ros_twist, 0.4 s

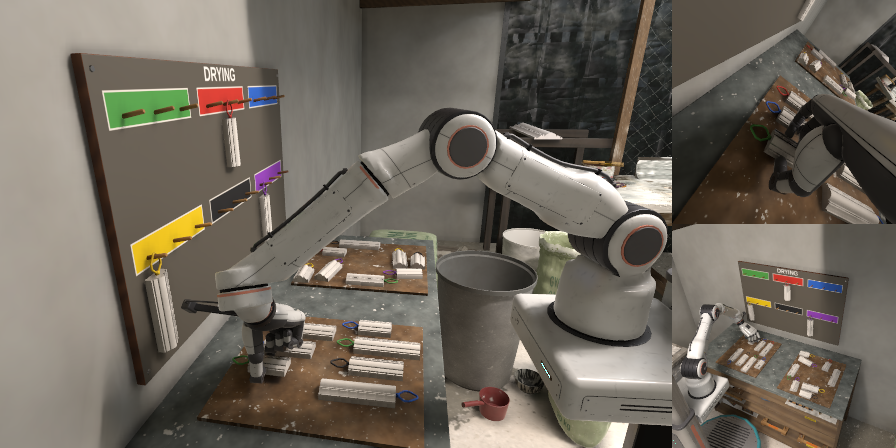R 714 12 804, 1 2 -100, -10 -100 -2, 24, tips 23 35 155, 24 98 156, 9 62 91, -14 58 81, -31 58 73. Base. Camera 490 741 1382, 9 -94 -32, -100 -9 -1

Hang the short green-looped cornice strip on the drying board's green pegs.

twist: {linear: {x: 0.011, y: -0.021, z: 0.183}, angular: {x: 0.53, y: -0.27, z: 0.08}}
gripper: {position: 0.010}
thumb: {thumb_x: 0.000, thumb_y: 0.000, thumb_z: 0.000}
index: {index_x: 0.000, index_y: 0.000, index_z: 0.000}
middle: {middle_x: 0.000, middle_y: 0.007, middle_z: -0.004}
ring: {ring_x: -0.001, ring_y: 0.008, ring_z: -0.006}
little: {little_x: -0.001, little_y: 0.001, little_z: -0.002}
cmd_vel: {linear: {x: 0.000, y: 0.000}, angular: {z: 0.000}}
